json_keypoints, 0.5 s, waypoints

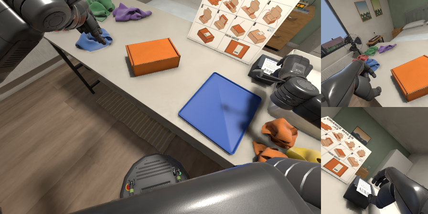R 389 -583 911, 44 -51 -74, 48 -56 68, 31, tips 15 24 124, 21 70 125, 5 70 125, -13 71 122, -27 73 109. L 579 83 1004, 28 -22 -93, -95 -17 -25, 17, tips 15 -25 124, 15 -70 125, 7 -43 74, -10 -41 66, -22 -39 60. Base. Camera 143 -18 1245, 46 -14 -88, -22 -97 4
{"right": {"points": [336.0, -521.5, 1000.0, 376.7, -568.6, 894.2, 401.3, -597.0, 928.7], "thumb": [14.8, 23.9, 124.2], "index": [20.8, 70.1, 125.3], "middle": [4.5, 69.9, 125.1], "ring": [-12.5, 70.7, 122.0], "little": [-27.1, 73.1, 109.1]}, "left": {"points": [545.4, 109.2, 1116.0, 561.5, 79.7, 999.3, 596.6, 85.9, 1008.4], "thumb": [15.1, -24.7, 124.3], "index": [15.1, -69.5, 125.1], "middle": [6.6, -43.3, 74.2], "ring": [-10.1, -40.6, 65.6], "little": [-21.7, -38.8, 59.7]}, "base": [0.0, 0.0, 0.000]}

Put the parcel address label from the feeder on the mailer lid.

{"right": {"points": [350.5, -537.3, 943.6, 400.3, -594.4, 847.1, 421.9, -618.9, 886.1], "thumb": [14.7, 23.7, 124.2], "index": [20.8, 70.2, 125.3], "middle": [4.5, 70.0, 125.2], "little": [-27.0, 72.9, 109.1]}, "left": {"points": [546.0, 109.2, 1115.7, 562.0, 79.7, 999.1, 597.1, 85.9, 1008.1], "thumb": [15.3, -24.7, 124.3], "index": [14.9, -69.1, 125.1], "middle": [6.5, -43.4, 74.4], "ring": [-10.2, -40.7, 65.7], "little": [-21.4, -38.8, 59.8]}, "base": [-0.1, 0.0, 0.000]}
